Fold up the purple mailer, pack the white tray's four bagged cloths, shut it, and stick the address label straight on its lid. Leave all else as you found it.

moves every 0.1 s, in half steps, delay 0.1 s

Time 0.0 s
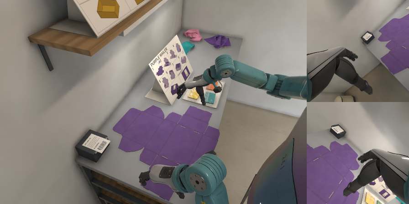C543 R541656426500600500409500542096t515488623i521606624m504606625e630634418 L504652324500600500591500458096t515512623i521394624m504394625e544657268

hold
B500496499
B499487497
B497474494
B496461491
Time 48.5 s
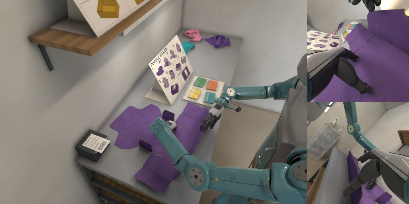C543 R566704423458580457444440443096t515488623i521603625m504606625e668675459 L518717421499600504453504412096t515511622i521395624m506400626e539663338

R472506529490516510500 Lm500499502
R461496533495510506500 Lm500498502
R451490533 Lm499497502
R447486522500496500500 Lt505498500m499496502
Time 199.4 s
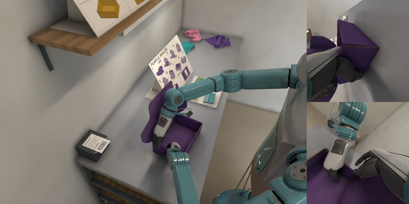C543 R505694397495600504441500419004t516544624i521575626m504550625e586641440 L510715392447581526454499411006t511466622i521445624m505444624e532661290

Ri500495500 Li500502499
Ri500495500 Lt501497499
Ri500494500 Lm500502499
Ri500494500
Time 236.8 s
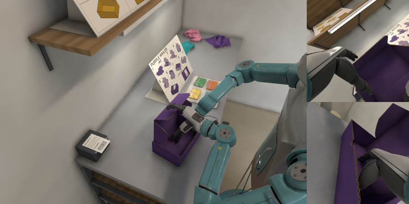C543 R538717418497600499408497461096t516491622i521604625m504606625e617650470 L524660401448572547554570453096t515513623i521395624m504394625e534667303

hold
Rm500498502
Rt501502500
hold
hold
hold
hold
hold
Rm499498501
hold
hold
hold
hold
hold
Rm500498501
hold
hold
hold
hold
hold
hold
Rt502502500
hold
hold
hold
hold
hold
hold
Rm500497502
hold
hold
hold
hold
hold
hold
hold
Rm499498501
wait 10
R504518501t501504502i500499500m500497501 L495498503498500499500t500499500i500502500m500501500
R504508501t499507504i500495501m500494501 L477488513493500492500t500494501i500510501m500507500
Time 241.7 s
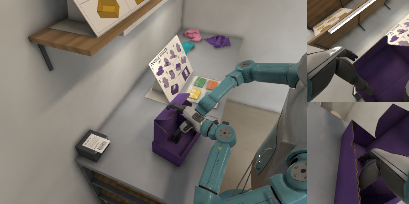C543 R538717418497600499408497461096t516491622i521604625m504606625e617650470 L523660401448572546554570452096t515513623i521395624m504394625e534667303

R504496501t499506502i500496500m500495500 L455478515485500483500t500489501i500514501m500512500
R503482502 L436476498477502474500t500485501i500512500m500512500
R502464501m500495500 L427478470471504469500t500493500i500505500m500505500
R498428496499502502500i501504498m500495500 L427490437470504466500t500494500i500502500m500505500e465434447
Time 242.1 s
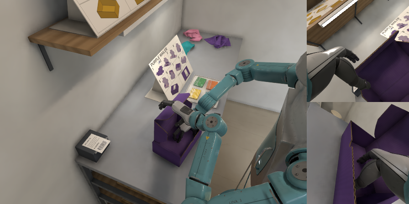C543 R539715418500600500408500461087t515497624i520595627m504602625e617649471 L513656401459584537562555444077t515499624i521410625m504406625e529661306

R503398492498502503500i501506498m500499500e500450523 L433504414472506468500t500497500i500503500m500502500e479440423
R532400498499504504500t500510501i500502499m500498500 L437514405472506471500t500492500i500506500m500504500e491450414
R564420510500506503500t500500501i500507498m500498500 L442524406474508472500t500498500i500501500m500501500
R588450534500512500500t500498500i500504498 L453546414479508475500t500501500i500498500m500502500
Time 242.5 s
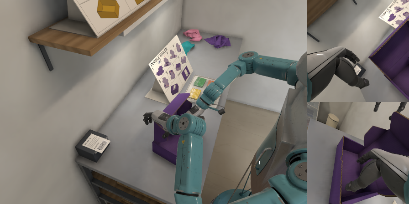C543 R545693418497600499407496464080t515502625i521595627m504598625e622639478 L498658380483597516568523431066t515493624i521414625m504410625e524646288

R599472555498516499500 L464568423480508480500
R598488572498520499500 L476588433484510485500
R591496585500522497500 L486594443489510491500
R563500601500526497500 L492582458492508494500
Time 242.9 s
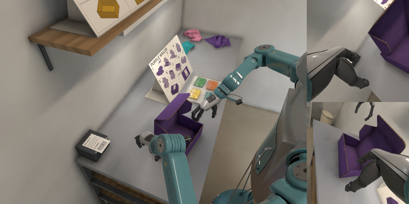C543 R564689430496600499403496476084t515497625i521595627m504597625e640636484 L492673366495600506566508425070t515495624i521411625m504410625e527645278

R536506613501530498500t500503500i500506498m500499500 L495560471494504495500
R510510623501530498500t500512501i500501500m500496500e562472503 L497532485497502498500
R495512623500530497500t501519501i500495501m500493500 L499512494
R486512624500532500500t500496499i500506498m500501500
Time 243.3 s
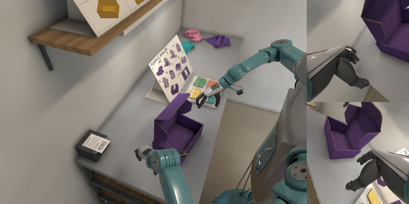C543 R570691458498600499400498500072t515507625i521595627m504593625e662629486 L491684360498600503563504423070t515495624i521411625m504411625e531646272

R486512624500532500500t500490499i500504498
R488514625501532498500i500503498
R486514624501532498500t500497500i500501500m500501500
R486514621501530498500t500498500i500498500
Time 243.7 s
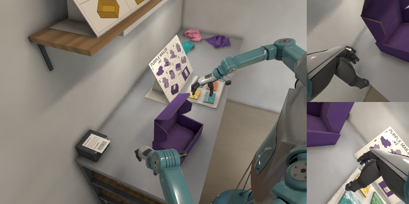C543 R567694485498600500403498524084t515498624i521598626m504596625e662629486 L491684360497600503563504423070t515495624i521411625m504411625e531646272

R487516617501530498500
R489532598503526500500e472510501
R492550575502520501500e470514499
R495554542 L500500500
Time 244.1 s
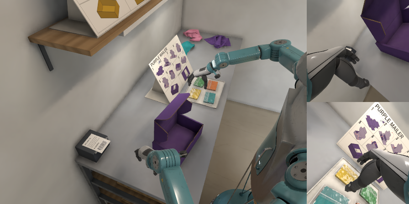C543 R566699504499600500409499541084t515497625i521596626m504596625e659630486 L491684361497600503563504423070t515495624i521411625m504411625e531646272

R499546512
R500526500
hold
hold
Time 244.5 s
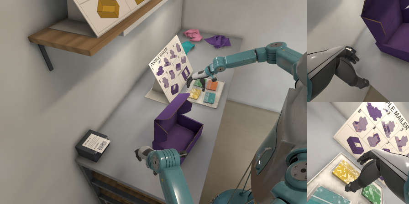C543 R565706508498600500410499543084t515497624i521596626m504596625e655633486 L491684361497600503563504423070t515495624i521411625m504411625e531646272

hold
hold
hold
L503498500
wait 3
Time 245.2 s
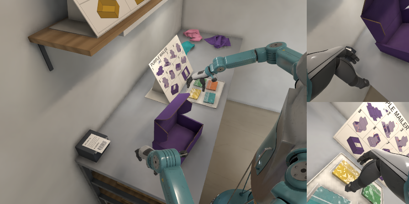C543 R565706508498600500410498543084t515497624i521596626m504596625e655633486 L492683361497600503563504423070t515495624i521411625m504411625e531646272

R501516496t500501500
R502534494t500507501i500497500m500498500
R501544496t500502500i500499500
R500542500t500504500i500499500
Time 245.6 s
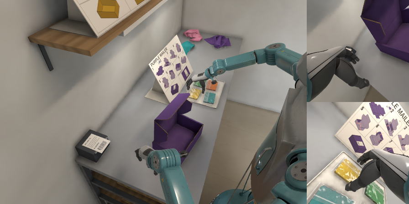C543 R565711507498600500410498543080t515500625i521594626m504595625e655635485 L492683360497600503563504423070t515495624i521411625m504411625e531646272

R500532500t500512501i500493501m500495500
R500520500t500501500i501500500m500499500
R500510500t500507500i500495500m500497500
Rt500493499i500503499m500502500
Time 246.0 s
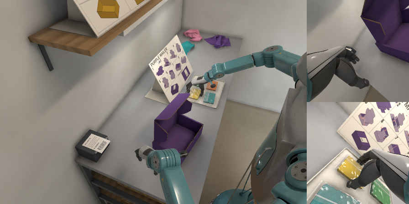C543 R565717507498600500410498543071t515506625i521591626m504592625e652638484 L492683360497600503563504423070t515495624i521411625m504411625e531646272

Rt500493499
Rt500491499
Rt500499499i500498500m500497500
Rt500504500i500495500m500495500
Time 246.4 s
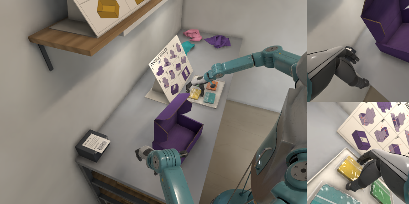C543 R565717507498600500410498543078t515500624i521593625m504593625e652638484 L492683360497600503563504423070t515495624i521411625m504411625e531646272

hold
Rt500507500i500496500m500495500
Ri500496500m500495500
Rt500506500
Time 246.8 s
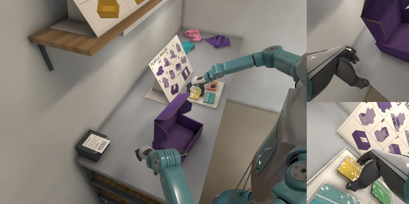C543 R565717507498600500410498543070t515503624i521587625m504588625e653638484 L492683360497600503563504423070t515495624i521411625m504411625e531646272

Ri500499500m500499500
Ri500499500m500499500
R500500500
R500480500
R500454500t500503500i500498500
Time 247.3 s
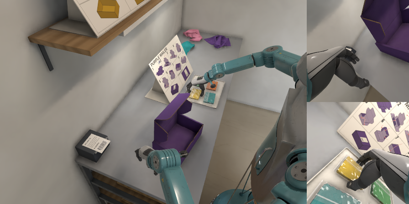C543 R565716507499600500410499543065t515506624i521585625m504586625e653637485 L492683361497600503563504423070t515495624i521411625m504411625e531646272

R499424494m500499500
R502408481t500503500
R508424451m500498500
R513452416500498500500
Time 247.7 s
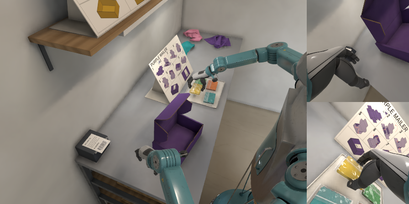C543 R565702505498600501410498543063t515507624i521584625m504585625e657632486 L492683361497600503563504423070t515495624i521411625m504411625e531646272

R515474397500496500500e520486500
R516486393498496499500
R516492393498496499500
R515494390500494500500
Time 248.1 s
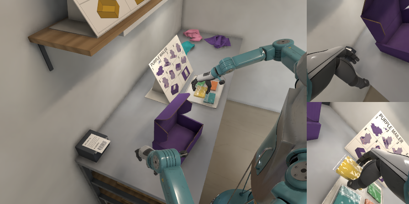C543 R568695485498600501409498541062t515508624i521584625m504584625e662629486 L492683360497600503563504423070t515495624i521411625m504411625e531646272

R515494390
R515492390498496499500
R514494392498496499500
R507494391e446524498
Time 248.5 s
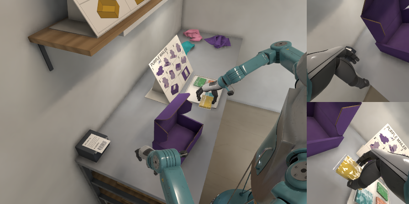C543 R572693458498600501407498538062t515508624i521584625m504584625e658634485 L492683360497600503563504423070t515495624i521411625m504411625e531646272

R490496393
R472496396500502500500
R454498400500504500500
R442500406500506500500t500501500e375540452
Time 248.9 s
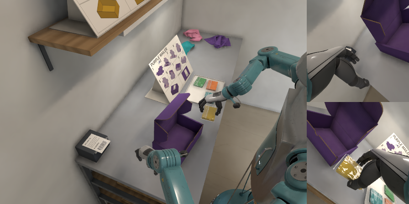C543 R570692438498600501408498538062t515508624i521584625m504584625e643640483 L492683361497600503563504423070t515495624i521411625m504411625e531646272

R435500411498508499500e376530441
R430500417500510500500e387524434
R416500439500514500500
R401500460500518500500
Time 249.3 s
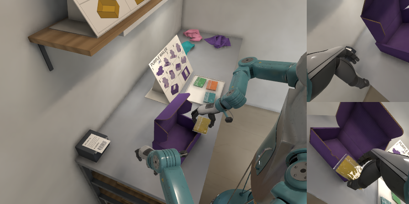C543 R556692419498600501410498544062t515508624i521584625m504584625e617648471 L492683361497600503563504423070t515495624i521411625m504411625e531646272

R395504478500520500500
R400512488500520500500
R430540495499514502500
R462570500e491522473
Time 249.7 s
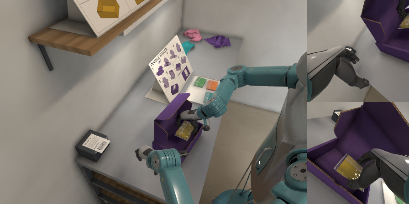C543 R534693413500600501417499556062t515508624i521584625m504584625e601649457 L492683361497600503563504423070t515495624i521411625m504411625e531646272

R482588504500502503500e504530482
R492588504500500500500e509532482
R498572503e511528486
R500550500e507520491
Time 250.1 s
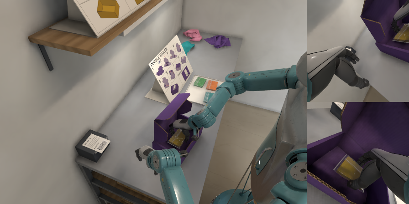C543 R529710413499600501419499559062t515508624i521584625m504584625e600655451 L492683361497600503563504423070t515495624i521411625m504411625e531646272

R500526500 L500502500
hold
hold
hold
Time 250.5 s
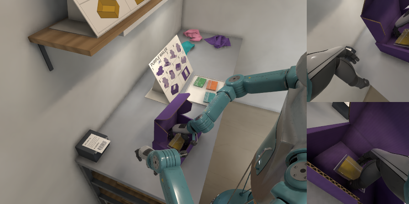C543 R528717413499600501419499559062t515508624i521584625m504584625e601657450 L492683360497600503563504423070t515495624i521411625m504411625e531646272

hold
Rt500499500i500501500m500501500
Rt500496500i500506500m500506500
Rt500493500i500508500m500508500
Ri500507500m500507500
hold
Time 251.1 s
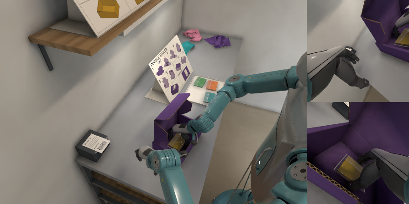C543 R528717413499600501419499559071t515504624i521590626m504590625e601657450 L492683360497600503563504423070t515495624i521411625m504411625e531646272

hold
hold
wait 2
R500480500t500497500i500503500m500503500
R500452500
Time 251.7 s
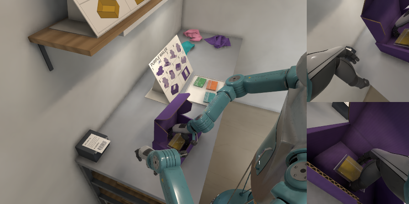C543 R529716413499600501419499559078t515500624i521593626m504593625e601657450 L492683360497600503563504423070t515495624i521411625m504411625e531646272

R504418498
R514396498502500501500e492456527
R546408503502492501500
R581438508500484500500
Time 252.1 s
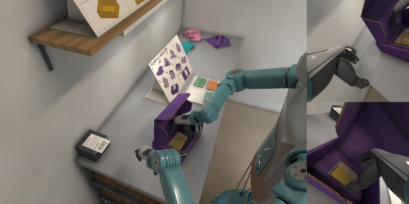C543 R531698413498600501418498558084t515498624i521596626m504596625e599651454 L492683360497600503563504423070t515495624i521411625m504411625e531646272

R606470515500480500500
R615490525500478500500
R606500553500480497500e599484578
R591502582500484497500e616470582
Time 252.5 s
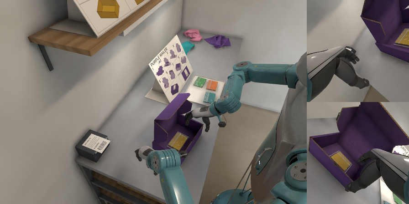C543 R553692417497600501411497545084t515498624i521596626m504596625e612649467 L492683360498600503563504423070t515495624i521411625m504411625e531646272

R581504597500490497500e633462574
R575504602500492497500e642456559
R564502606500492500500e645448543
R554504612500492500500e638446525
